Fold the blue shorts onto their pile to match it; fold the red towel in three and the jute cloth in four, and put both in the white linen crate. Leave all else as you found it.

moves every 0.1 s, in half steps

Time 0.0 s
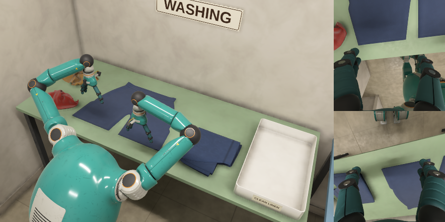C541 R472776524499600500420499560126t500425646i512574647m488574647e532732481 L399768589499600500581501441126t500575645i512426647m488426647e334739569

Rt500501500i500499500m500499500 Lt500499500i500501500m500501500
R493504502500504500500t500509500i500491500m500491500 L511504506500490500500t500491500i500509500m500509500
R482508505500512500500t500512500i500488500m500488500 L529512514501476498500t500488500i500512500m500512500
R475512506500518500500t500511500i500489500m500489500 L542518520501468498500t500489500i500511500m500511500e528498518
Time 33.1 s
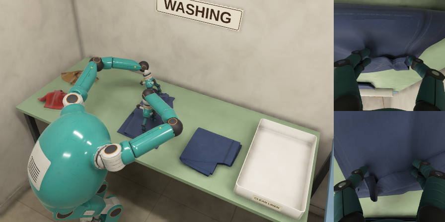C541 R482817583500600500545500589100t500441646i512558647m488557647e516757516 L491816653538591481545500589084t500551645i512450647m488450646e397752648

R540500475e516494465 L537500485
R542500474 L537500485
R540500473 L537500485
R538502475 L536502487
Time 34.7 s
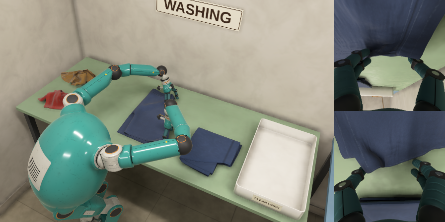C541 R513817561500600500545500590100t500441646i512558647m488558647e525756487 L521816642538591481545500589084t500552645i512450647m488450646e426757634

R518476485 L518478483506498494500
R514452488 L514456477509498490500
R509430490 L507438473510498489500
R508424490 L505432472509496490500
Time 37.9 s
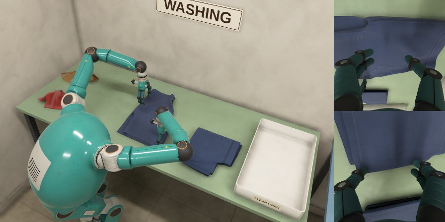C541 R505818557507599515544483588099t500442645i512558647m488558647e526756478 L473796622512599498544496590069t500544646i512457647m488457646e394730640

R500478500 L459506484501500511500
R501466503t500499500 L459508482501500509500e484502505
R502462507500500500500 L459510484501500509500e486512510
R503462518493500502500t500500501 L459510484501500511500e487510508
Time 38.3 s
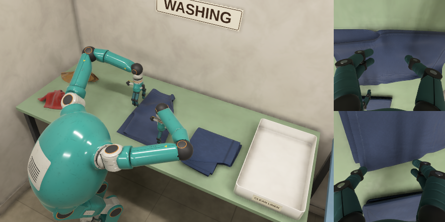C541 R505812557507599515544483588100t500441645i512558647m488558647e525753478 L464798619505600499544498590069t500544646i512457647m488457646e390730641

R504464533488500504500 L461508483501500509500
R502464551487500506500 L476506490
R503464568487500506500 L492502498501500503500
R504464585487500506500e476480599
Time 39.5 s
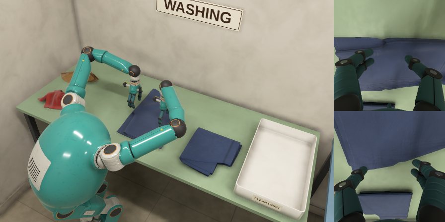C541 R506799580500600500545500590100t500441646i512558647m488558647e518748506 L458799616500600500544500590069t500544646i512457647m488457646e389730642

R498518531t500512500i500489500m500489500 L501528496
R498524537i500489500m500489500 L499534497
R498524533t500507500i500491500m500496500 L499532497
R497522528t500504500i500495500m500495500 L499528497
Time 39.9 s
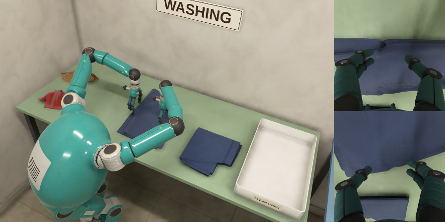C541 R505803587500600500545500590078t500452646i512547647m488547647e516751513 L458806616500600500544500590069t500544646i512457647m488457646e390732643

R498520525t500504500i500496500m500496500 L501526498
R499522521t500499500i500496500m500495500 L501524498
R499524515i500499500m500498500 L501524498
R499522508t500499500i500499500 L500522500
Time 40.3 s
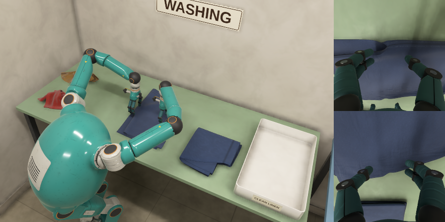C541 R505808591500600500545500589073t500453646i512543647m488543647e515754517 L458811615500600500544500590069t500544646i512457647m488457646e392734643

R501522504t500509499i500493499m500493499 L500518500
R499522502t500503500i500501500m500500499 L501516498
R500524500t500506500i500497500m500496500 L500516500
R500524500t500498500i500504500m500503500 L500514500
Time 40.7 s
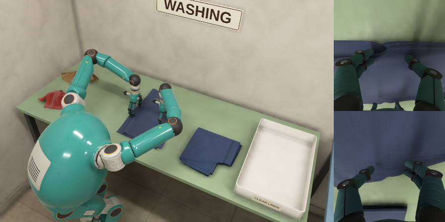C541 R505813592500600500545500589066t500458646i512541647m488541646e515756518 L458815615500600500544500590069t500544646i512457647m488457646e393736644

R500522500i500502500 L500512500
R500518500 L500512500
R500516500 L500512500
R500514500 L500512500
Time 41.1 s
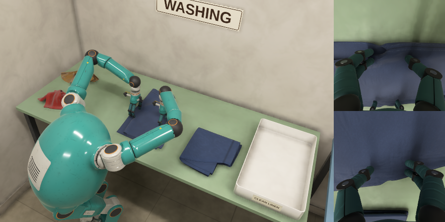C541 R505817592500600500545500589069t500456645i512542647m488542646e515759518 L458818615500600500544500590069t500544646i512457647m488457646e393737644

R500512500 L498512499
R500510500 L498512499
R500508500e499498502 L500510500
Re499496502
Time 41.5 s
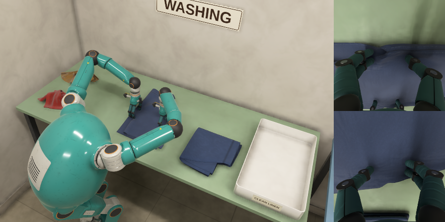C541 R505820592500600500545500589069t500456645i512543647m488542646e515759518 L458819615500600501544499590070t500544645i512457647m488457646e394738644

R500502500 Le503496497
Rm500501501
Ri500501500 Lm500499501
hold
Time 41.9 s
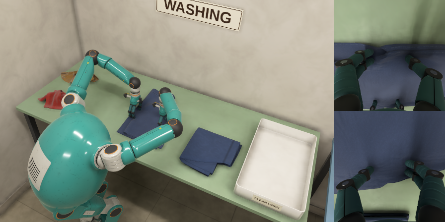C541 R505820592500600501545499589069t500456645i512543646m488543647e515759518 L458819615500600500544499590070t500544645i512457647m488457646e394737644

hold
Rt500505500i500495500m500495500 Lt500495500i500505500m500505500
hold
Rt500505500i500495500 Lt500495500
Rt500505500i500495500m500495500 Lt500495500i500505500m500505500
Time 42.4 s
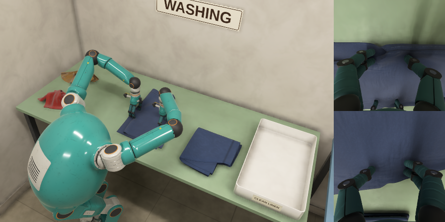C541 R505820592500600501545499590062t500460646i512540646m488540647e515759518 L458819615500600500544500590064t500542645i512461647m488460646e394737644

Rt500505500i500495500m500495500 Lt500495500i500505500m500505500
Rt500505500i500495500m500495500 Lt500495500i500505500
Rt500505500i500495500m500495500 Lt500495500i500505500m500505500
Rt500505500i500495500m500495500 Lt500495500i500505500
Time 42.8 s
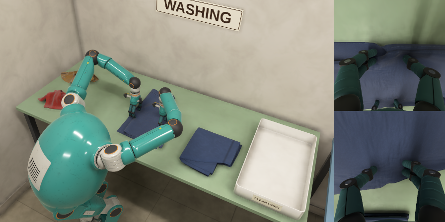C541 R505820592500600501545499590054t500465646i512536647m488536647e515759518 L458819615500600500545499590057t500539645i512466647m488463646e394737644

Rt500505500i500495500m500495500 Lt500495500i500505500m500505501
Rt500505500i500495500m500495500 Lt500495500i500505500
Rt500505500i500495500m500494500 Lt500495500i500506500m500505500
Rt500505500i500495500 Lt500495500i500506500m500505500
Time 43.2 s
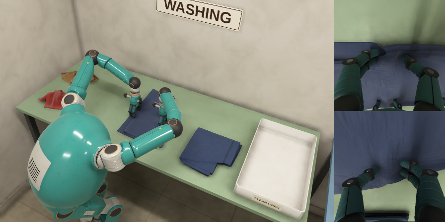C541 R505820592500600501545499590045t500469646i512531647m488531647e515759518 L458819615500600500545499589050t500536646i512471647m488465647e394737644

Rt500506500i500495500m500494500 L499508502t500495500i500506500m500505500
Rt500506500i500495500m500494500 Lt500495500i500506500m500505500
Rt500506500i500495500m500494500 Lt500495500i500506500m500505500
Rt500506500i500495500m500494500 Lt500495500i500506500m500505500
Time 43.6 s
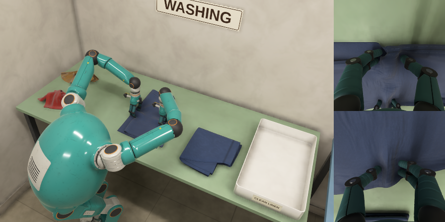C541 R505819592500600501545499590035t500474646i512527647m488526647e515759518 L458819615501600501545499589043t500533646i512477647m488468647e394737644

Rt500506500i500495500m500494500 Lt500495500i500506500m500505500
Rt500507500i500495500m500494500 Lt500495500i500506500m500505500
Rt500507500i500495500m500494500 Lt500494500i500506499m500505500
Rt500507499i500494500m500493499 Li500507499m500505500
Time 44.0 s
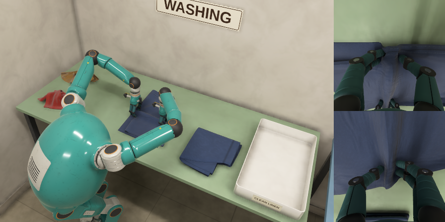C541 R505819592500600501545499590024t500481646i512522647m488521647e515759518 L458819615501600501545499590035t500529646i512483647m488471646e394737644

Rt500507499i500494500m500493499 Lt500494499i500506499m500505500
Rt500507499i500494499m500493499 Lt500494500i500505500m500505500
Ri500494500 Li500505500m500505500
Rt500506500i500495500m500495500 Lt500495500i500505500m500505500
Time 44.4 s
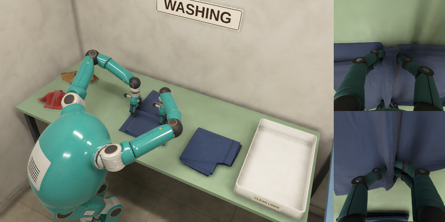C541 R505819592500600501545499590013t500486646i512516647m488515647e515759518 L458819615501600501545499590027t500526646i512488647m488475647e394737644

Rt500506500i500495500m500495500 Lt500500499i500506500m500505500
Ri500494500m500495500 Li500506499m500505500
Rt500502499i500494499m500494499 Li500507499m500505500
Ri500493499m500493499 Li500507499m500505500
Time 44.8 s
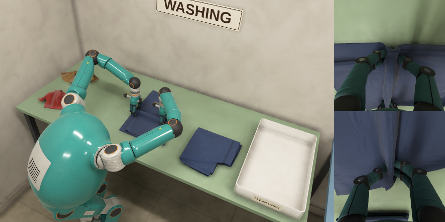C541 R505819592500600501545499590009t500488647i512513648m488513647e515759518 L458819615501600501545499590024t500527645i512493647m488479646e394737644

Ri500493499m500493499 Lt500501500m500505500
Ri500493499m500493499 Li500506499m500505500
Ri500493499m500493499 Lm500505500
Ri500497499m500497499 Lm500505500
Rt500507498i500495498m500495498 Lt500501500m500505500
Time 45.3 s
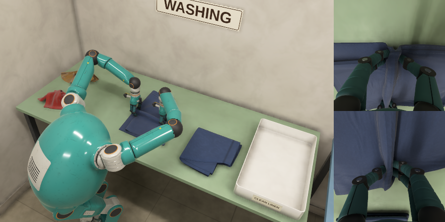C541 R505819592500600501545499590007t500486647i512511648m488510648e515759518 L458819615501600500545499589021t500528645i512497647m488484647e394737644

Rt500511496i500492497m500492497 Li500503500m500505500
Ri500491496m500492496 Lm500505500
Lt500501501m500505500
Rt500510496 Lm500505500
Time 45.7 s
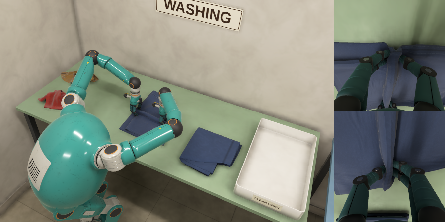C541 R505819592500600501545499590005t500487646i512510647m488510647e515759518 L458819615501600500545499589019t500529645i512498647m488488647e394737644

Lm500505500
Lm500505500
Lm500506500
Lm500506500
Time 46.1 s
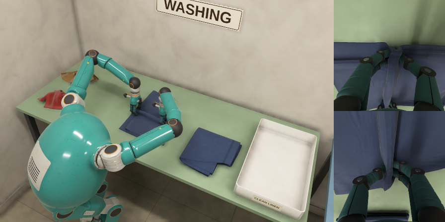C541 R505819592500600501545499590005t500487646i512510647m488510647e515759518 L458819615501600500545499589017t500529645i512499647m488491647e394737644

Lm500506499
Lt500498500i500503499m500502499
Lt500494499i500505498m500504498
Lt500491498i500507497m500505497
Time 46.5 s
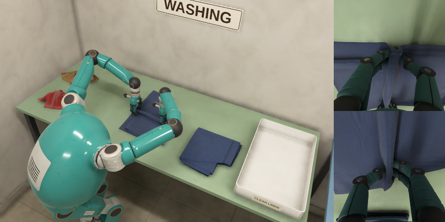C541 R505819592500600501545499590005t500487646i512510647m488510647e515759518 L458819615501600501545499589014t500528645i512500647m488494646e394737644

hold
Li500506497m500505498
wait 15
Rt500516493i500488495m500488495 Lt500488497i500509495m500508497
Rt500523488i500482492m500482492 L497506501t500480493i500515491m500514493
R500502500t500525487i500480491m500480491 L497504501t500478492i500516490m500515492
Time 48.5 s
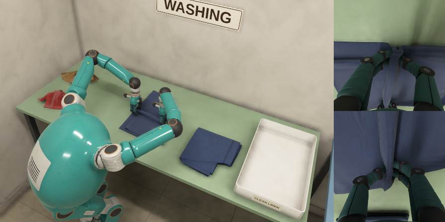C541 R505819592500600501545499590005t500488646i512510647m488510647e515759518 L458819615501600501545499590009t500526645i512501646m488497645e394737644

R500500500t500524487 L497502501t500479492m500514493
R502496501 L497498501
R503492499503500499500 L500494500502500501500
R501484498 L500486500503500499500
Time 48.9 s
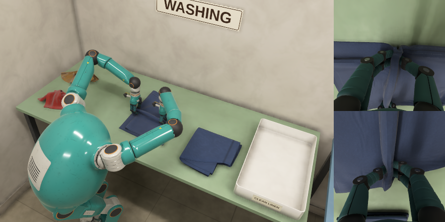C541 R505818592500600501545499590003t500489646i512509647m488508647e515758517 L458819615500600501545499589005t500523644i512503645m488500644e394737644

R501476498505500497500 L498476499503500497500
R500468500505500497500 L497466501505500497500
R500460500505500497500 L500460500505500497500t500480492
R503454499503500497500 L500456500504500499500
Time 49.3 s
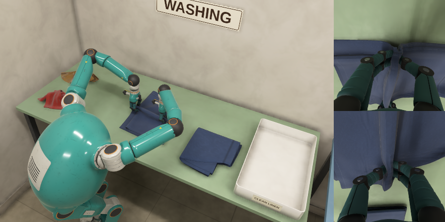C541 R505812592502600505545495589003t500488646i512509647m488508647e516755515 L458812615503600504545495589004t500523644i512503645m488500644e392734643

R501450498503500497500 L500450500504500499500
R501444498504500499500 L500444500505500497500
R501444498504500499500 L498446499
R500464500 L498466499
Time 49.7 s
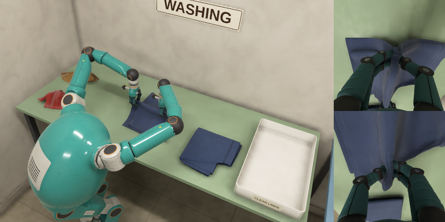C541 R505800592503600508545492589003t500488646i512509647m488508647e515750514 L458801615504600507545492589004t500523644i512503645m488500644e389730642

L500488500
hold
hold
hold
hold
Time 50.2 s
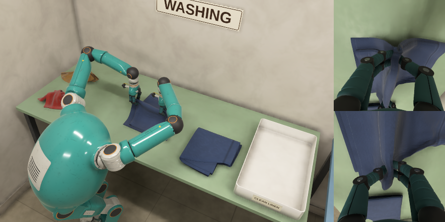C541 R505799592504600508545491589002t500489645i512509647m488508647e515749514 L458799615504600507545492589004t500523644i512503645m488500644e389730641

hold
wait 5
R503464499508502494500e501474485 L500464500508502494500e496498499
R503428497516502490500 L503428499516502490500e494498500
R502414492518502489500 L503416499518502489500e499492496
